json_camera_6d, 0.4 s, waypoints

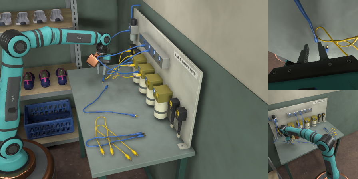R -213 -112 1892, -6 94 34, 99 11 -12, 28. Camera 983, 2 -85 -53
{"arm": {"position": [-0.213, -0.112, 1.892], "rotation": [0.148, -0.331, 0.932, 0.987, 0.106, -0.119], "gripper": 0.028}}

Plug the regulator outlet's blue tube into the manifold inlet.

{"arm": {"position": [-0.204, -0.078, 1.903], "rotation": [0.146, -0.314, 0.938, 0.987, 0.109, -0.118], "gripper": 0.022}}
